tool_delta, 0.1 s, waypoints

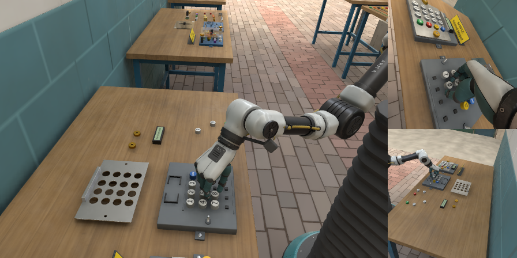R 66 564 508, 0 100 0, -75 0 -66, 15, tips 15 24 125, 15 65 126, 7 44 67, -10 42 59, -22 41 54. Base. Camera 608, 1 58 82, 100 -2 0

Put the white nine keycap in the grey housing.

R494494484500500500505t500498500i500507500m500499505r500500502l500499503 B500500500
